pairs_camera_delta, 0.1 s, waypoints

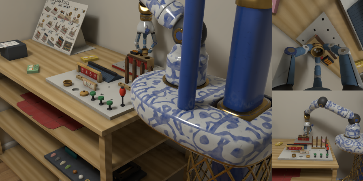R 45 -203 1662, -2 91 41, -89 -20 41, 33, tips 0 -24 146, 22 12 146, -21 12 146. Base. Camera 647, 1 -90 -43

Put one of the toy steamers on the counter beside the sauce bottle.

position x=+14 y=+11 z=+18 rotation rx=+1.1 ry=+0.1 rz=+0.0 grip=-14 thumb thumb_x=+0 thumb_y=+7 thumb_z=-3 index index_x=-8 index_y=-4 index_z=-3 middle middle_x=+8 middle_y=-6 middle_z=-4 | base forward=+0 left=+0 turn_left=+0.0
